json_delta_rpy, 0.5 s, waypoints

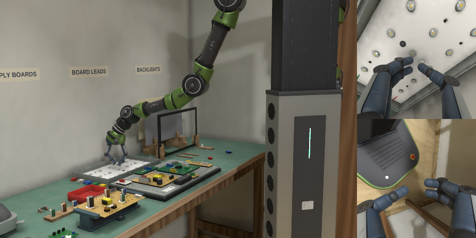R 127 -147 602, 13 66 -74, 39 65 65, 28, tips 0 -23 129, 12 22 131, -12 22 131. L 302 705 818, 1 1 -100, 6 100 2, 8, tips 0 11 142, 12 -15 146, -12 -14 146. Base. Camera -1396 683 1267, 98 -16 -15, -16 -99 -2

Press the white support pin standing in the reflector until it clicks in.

{"right": {"position": {"x": 0.7, "y": 1.1, "z": -0.2}, "thumb": {"thumb_x": 0.0, "thumb_y": -0.1, "thumb_z": -0.1}, "index": {"index_x": 0.0, "index_y": -0.1, "index_z": 0.0}, "middle": {"middle_x": 0.0, "middle_y": 0.1, "middle_z": 0.0}}, "left": {"position": {"x": -2.7, "y": -5.3, "z": -9.7}, "rotation": {"roll": -0.9, "pitch": 0.3, "yaw": 0.0}, "grip": 0.18, "thumb": {"thumb_x": 0.0, "thumb_y": 13.1, "thumb_z": 6.2}, "index": {"index_x": 0.0, "index_y": -2.0, "index_z": 0.5}, "middle": {"middle_x": 0.0, "middle_y": -2.2, "middle_z": 0.5}}, "base": {"forward": 0.1, "left": -0.3, "turn_left": -0.1}}
